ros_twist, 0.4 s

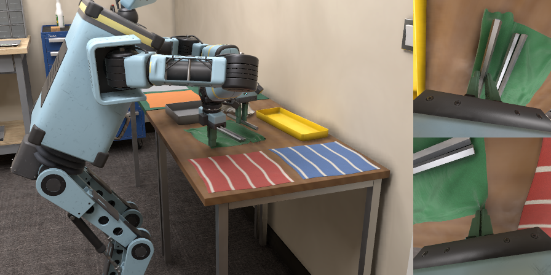R 375 -115 799, 2 7 -100, 21 -98 -7, 2. L 532 9 829, 0 0 -100, -98 -22 0, 14. Base. Camera -106 -1612 1381, 28 90 -34, 95 -30 -1

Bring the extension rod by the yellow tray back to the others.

right_twist: {linear: {x: 0.000, y: -0.003, z: 0.003}, angular: {x: 0.29, y: -0.06, z: -0.04}}
right_gripper: {position: 0.000}
left_twist: {linear: {x: -0.106, y: -0.013, z: 0.008}, angular: {x: 0.00, y: 0.00, z: 0.00}}
left_gripper: {position: 0.007}
cmd_vel: {linear: {x: 0.000, y: 0.000}, angular: {z: 0.000}}
